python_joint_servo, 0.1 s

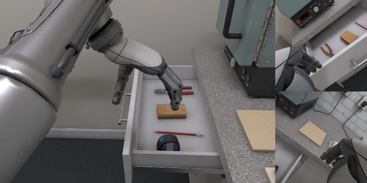R joints 112 34 -65 83 -102 96 -108, 583 80 456, 0 0 -100, 100 0 0, 104, tips 9 -10 133, 25 112 135, 7 113 135, -11 113 131. L joints -22 75 60 129 89 -93 22, 380 566 353, 0 0 -100, -100 0 0, 104, tips 9 10 133, 25 -112 135, 6 -113 135, -11 -113 131. Torso joints 528. Camera 603 -313 754, -7 81 -58, 100 6 -3
right.servo_j([1.956, 0.586, -1.129, 1.448, -1.782, 1.671, -1.883])
right.gripper.move(0.104)
right.move_thumb(0.009, -0.010, 0.133)
right.move_index(0.025, 0.112, 0.135)
right.move_middle(0.007, 0.113, 0.135)
right.move_ring(-0.011, 0.113, 0.131)
left.servo_j([-0.390, 1.313, 1.049, 2.253, 1.552, -1.631, 0.383])
left.gripper.move(0.104)
left.move_thumb(0.009, 0.010, 0.133)
left.move_index(0.025, -0.112, 0.135)
left.move_middle(0.006, -0.113, 0.135)
left.move_ring(-0.011, -0.113, 0.131)
torso.move(0.528)

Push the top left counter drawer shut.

right.servo_j([1.956, 0.587, -1.129, 1.448, -1.781, 1.672, -1.883])
left.servo_j([-0.390, 1.312, 1.049, 2.254, 1.553, -1.632, 0.384])
